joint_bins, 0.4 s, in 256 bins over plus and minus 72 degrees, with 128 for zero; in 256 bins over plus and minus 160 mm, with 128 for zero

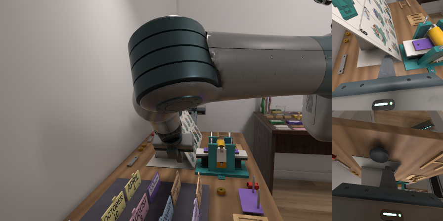R joints 75 59 -87 77 -49 75 -91, 607 -334 41, -12 70 -70, -99 -16 1, 0. L joints 95 48 -120 118 -81 21 -24, 541 80 41, 12 -70 -70, -99 -17 0, 0. Torso joints 664. Camera 281 793 363, 39 -90 -17, -92 -39 -3

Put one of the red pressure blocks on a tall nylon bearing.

137 119 124 117 125 118 147 74 129 120 136 105 145 140 119 80 126
